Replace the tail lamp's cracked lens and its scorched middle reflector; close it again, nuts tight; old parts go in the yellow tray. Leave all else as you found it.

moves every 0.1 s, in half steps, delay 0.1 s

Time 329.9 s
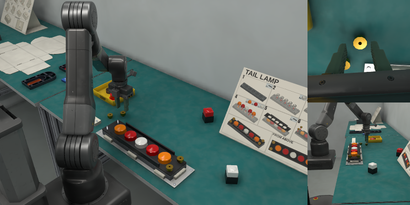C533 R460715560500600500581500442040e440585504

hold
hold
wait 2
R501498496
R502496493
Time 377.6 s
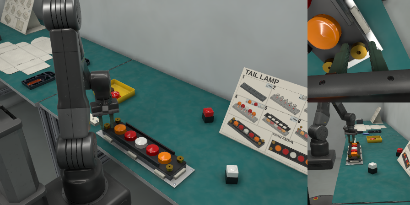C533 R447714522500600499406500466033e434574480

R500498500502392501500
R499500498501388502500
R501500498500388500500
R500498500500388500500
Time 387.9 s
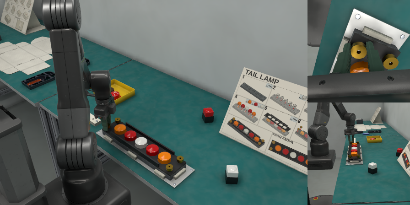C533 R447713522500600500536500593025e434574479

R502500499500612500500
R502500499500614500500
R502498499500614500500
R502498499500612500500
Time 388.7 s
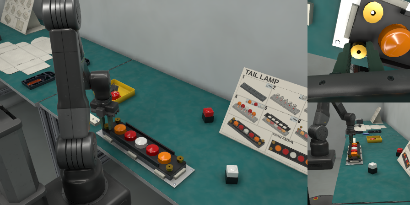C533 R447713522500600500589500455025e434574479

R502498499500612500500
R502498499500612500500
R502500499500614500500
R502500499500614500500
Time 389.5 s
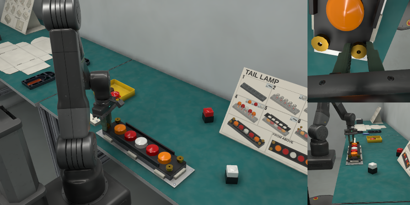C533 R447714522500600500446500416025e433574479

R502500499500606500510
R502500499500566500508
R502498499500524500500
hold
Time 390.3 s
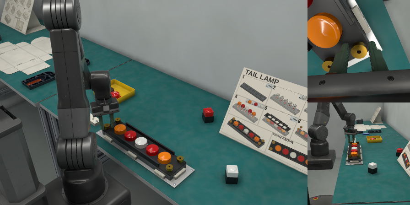C533 R447714522500600500409500459033e434574479

R501500498500388500500
R502500499500388500500
R502498499500388500500
R500498500500388500500
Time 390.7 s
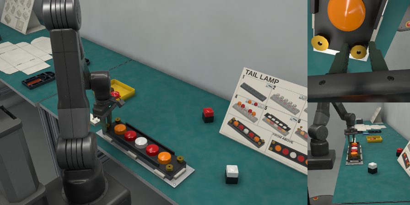C533 R447714522500600500468500405033e434574479

R499500498500388500500
R499500498500388500500
R499500498500386500500
R502498499500386500500
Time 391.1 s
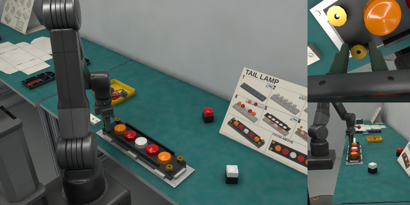C533 R447714522500600500548500412033e434574479

R502500499500388500500
R500500500500388500500
R499500498500388500500
R501498498500388500500
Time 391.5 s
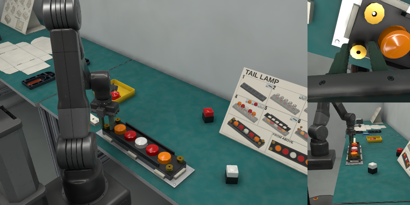C533 R447714522500600500597500477033e434574480

R502498499500388500500
R500500500500388500500
R499500498500388500500
R499500498500388500500
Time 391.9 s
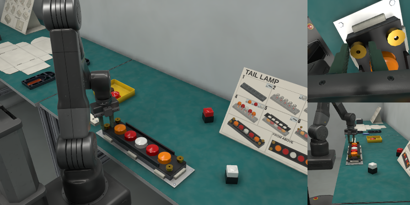C533 R447714522500600500582500557033e434574480

R502498499500388500500
R502500499502386499500
R500500500502386499500
R499500498500388500500
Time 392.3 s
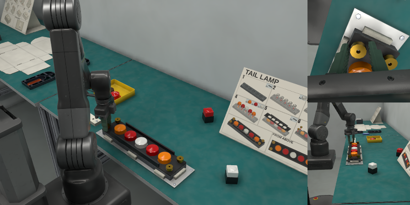C533 R447714522500600500502500600033e434574479

R499498498500388500500
R502498499500388500500
R502500499500396500500
R501500498500434500500
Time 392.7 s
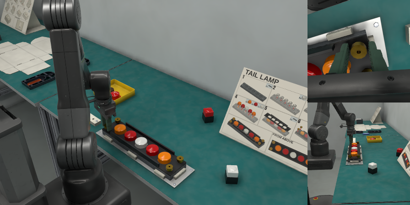C533 R447713522500600500435500576033e434574479

hold
R500498500500496500500
R500500500500500500468
hold
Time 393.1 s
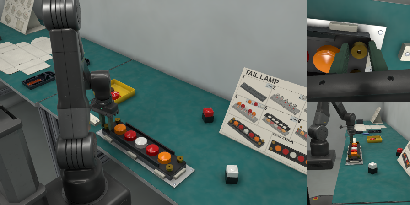C533 R447713522500600500416500554033e434574479

hold
hold
hold
hold
R499498498500546500500
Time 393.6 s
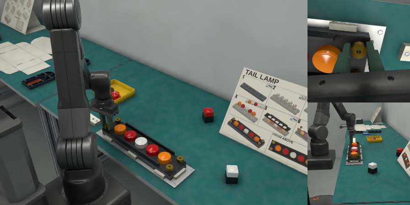C533 R447714522500600500416500554025e434574480

R499500498500592500500
R499500498500610500500
R500498500500612500500
R500500500500614500500
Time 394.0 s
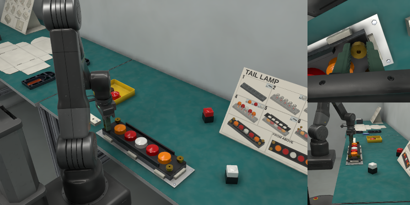C533 R447714522500600500465500594025e434574480

R500500500500614500500
R500500500500612500500
R500500500500612500500
R500500500500612500500
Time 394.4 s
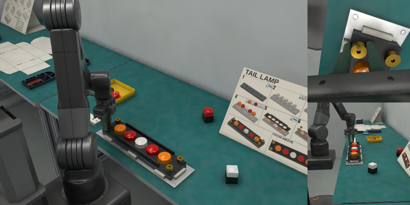C533 R447714522500600500546500589025e434574480

R500498500500612500500
R500500500500612500500
R500500500500612500500
R500500500500614500500
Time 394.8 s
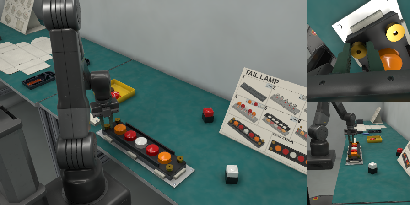C533 R447714522500600500597500526025e434574480

R500500500500614500500
R502500499500612500500
R502498499500612500500
R502500499500612500500
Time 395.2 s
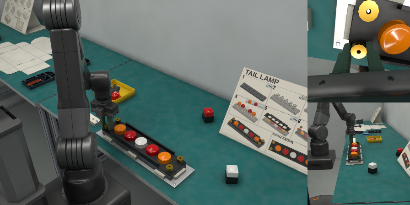C533 R447714522500600500584500446025e434574480

R502500499500612500500
R502500499500612500500
R502500499500612500500
R502500499500614500500
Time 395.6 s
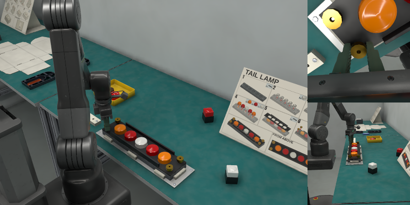C533 R447714522500600500516500401025e434574480

R502498499500614500500
R502500499500612500500
R502500499500612500500
R502500499500612500500
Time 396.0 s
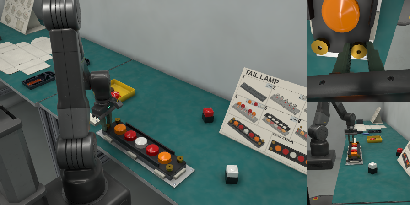C533 R447714522500600500430500429025e433574480

R501500498500604500510
R501500498500566500507
R501498498500526500500
hold
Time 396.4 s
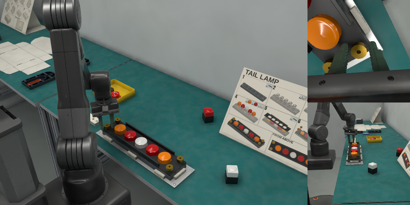C533 R447714522500600500404500471034e433574480

R500500500500492500500
R500500500500452500500
R500500500500412500500
R501500498500392500500
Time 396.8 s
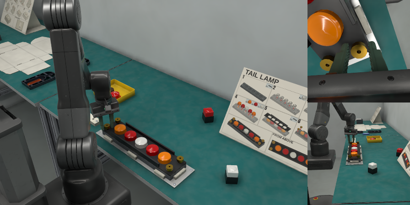C533 R447714522500600500413500451032e434574480

R501500498500388500500
R499498498501388502500
R500498500501388502500
R502500499500386500500
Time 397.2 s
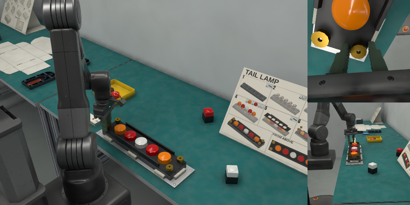C533 R447714522500600500477500403032e434574480

R502500499500386500500
R499500498500388500500
R499498498502388499500
R500498500502388499500
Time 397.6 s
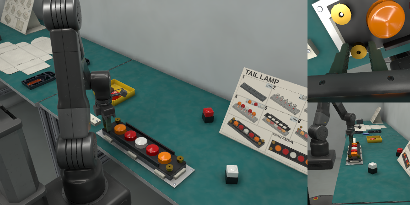C533 R447714522500600500557500418032e434574480

R500500500500388500500
R501500498500388500500
R501500498500388500500
R501500498500388500500
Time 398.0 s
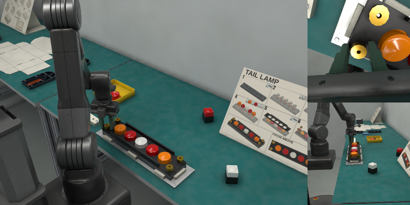C533 R447714522500600500599500487032e434574480

R500500500500386500500
R500498500500386500500
R500498500502388499500
R500500500502388499500
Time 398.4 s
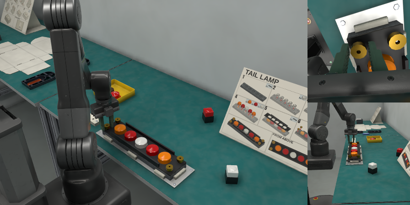C533 R447714522500600500576501565032e434574480

R501500498500388500500
R501500498499388498500
R500498500502388499500
R500498500500388500500
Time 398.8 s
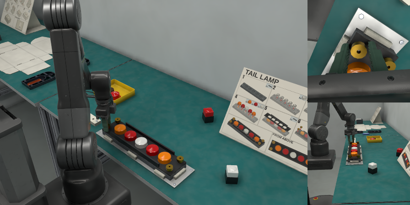C533 R447714522500600500502500600032e434574480

R502500499500388500500
R499500498500388500500
R499500498500394500500
R501500498500434500500
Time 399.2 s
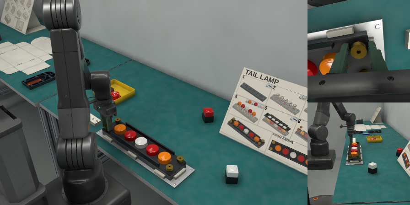C533 R447714522500600500428500569032e434574480

R502500499500476500500
hold
R500498500500500500468
hold
hold
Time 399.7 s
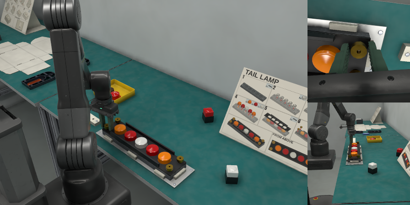C533 R447714522500600499416501554032e434574480

hold
hold
hold
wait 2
R499500498502544501500
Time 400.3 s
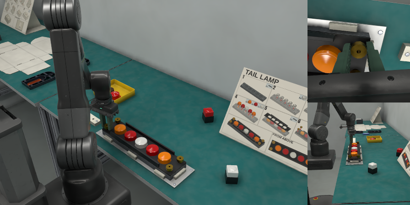C533 R447714522500600499416501554025e433574480

R499500498502588499500
R499500498500606500500
R499500498501608502500
R499500498501608502500
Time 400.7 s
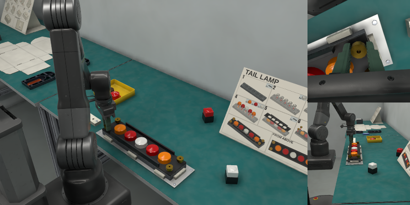C533 R447714522500600500462500593025e433574480

R499500498500606500500
R500500500500606500500
R500500500500608500500
R500500500500608500500
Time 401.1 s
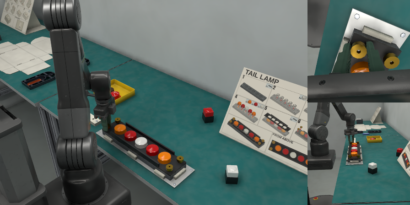C533 R447714522500600500539500592025e434574480

R500500500500606500500
R500500500500606500500
R500500500500608500500
R500500500500608500500
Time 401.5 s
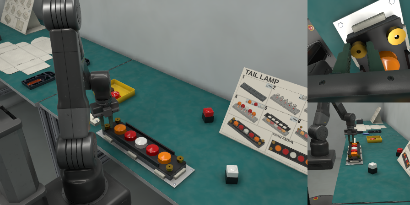C533 R447714522500600500596500527025e433574480

R500500500500606500500
R500500500500606500500
R502500499500608500500
R502500499500608500500
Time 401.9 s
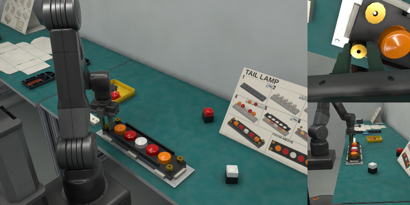C533 R447714522500600500591500459025e433574480

R502500499500608500500
R502500499500606500500
R502500499500606500500
R502500499500608500500
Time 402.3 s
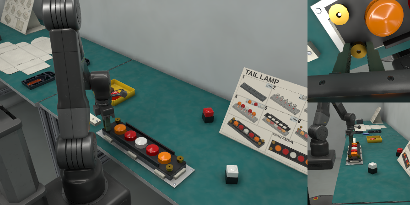C533 R447714522500600500535500406025e434574480

R502500499500608500500
R502500499500608500500
R502500499500608500500
R500500500500608500500
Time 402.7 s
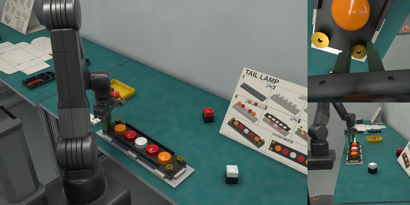C533 R447714522500600500457500410024e434574480

R500500500500602500500
R500500500500566500500
R502500499500528500500
hold
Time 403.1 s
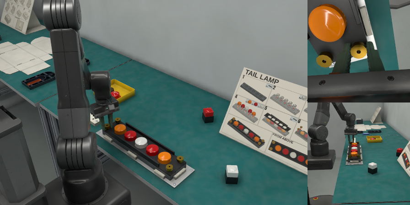C533 R447714522500600500416500446025e434574480

hold
R502500499502502499511
hold
hold
hold
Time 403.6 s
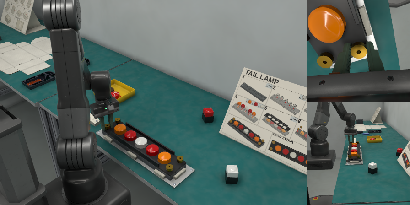C533 R447714522500600500415500448036e434574480

R499496498
R499484498
R499470498
R501458498
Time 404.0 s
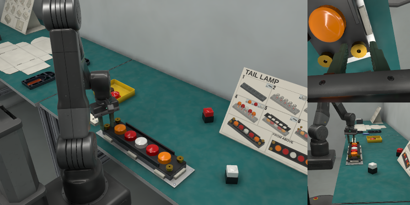C533 R447713522500600500415500448036e434573478

R499450498500500500524
R499436496
R496422493
R488414485
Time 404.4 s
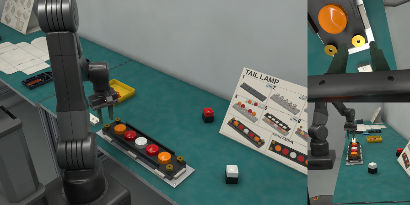C533 R447702522500600500415500448036e434570466

R476418473
R465436464
R462458459
R468478465
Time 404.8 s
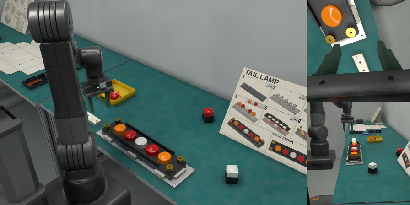C533 R441684516501600501415501448060e437569440

R477492475
R488500487
hold
hold
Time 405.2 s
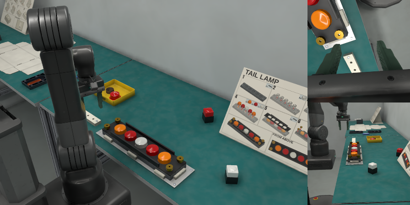C533 R437682511501600501415501448060e438569436

hold
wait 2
R501500502
hold
hold
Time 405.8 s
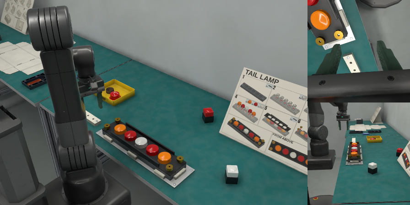C533 R437682511500600500415500448060e438569436

hold
hold
hold
hold
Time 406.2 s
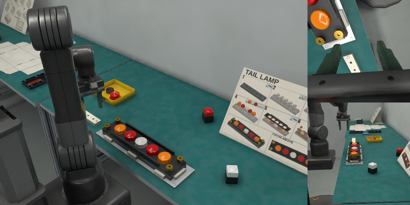C533 R437682511500600500415500448060e438569436

hold
hold
hold
hold
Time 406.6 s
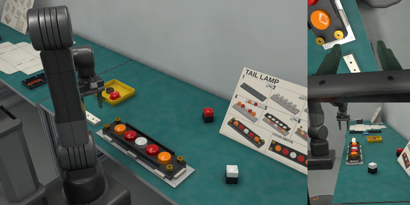C533 R437682511500600500415500448060e438569436

done
